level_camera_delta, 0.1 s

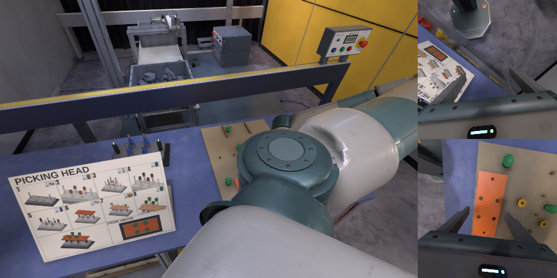R 232 658 450, 0 100 0, -22 0 97, 104. L -467 356 -13, 0 100 0, -46 0 -89, 128. Base. Head -62 45. Camera 723, 0 70 71, 100 0 0

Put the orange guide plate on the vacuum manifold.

R500534500500500500500 L500500500500500500500 B500500500
